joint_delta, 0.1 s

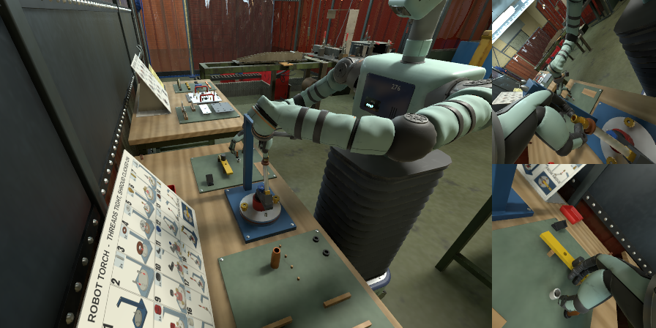R joints 15 50 -16 99 55 -68 43, 491 -361 58, 0 0 -100, 100 2 0, 29, tips 13 18 104, 20 60 105, 6 60 105. L joints 85 34 -68 66 144 -85 -41, 524 7 254, 0 -2 -100, 31 95 -2, 2, tips 16 -27 91, 16 -46 92, 5 -38 53. Torso joints 286. Base. Camera 781 569 624, -28 -79 -55, -95 32 1

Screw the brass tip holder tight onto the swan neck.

R500493496488490512492501t500500500 L499503500504499500501498t499495497i501506496m500500500 B500500500
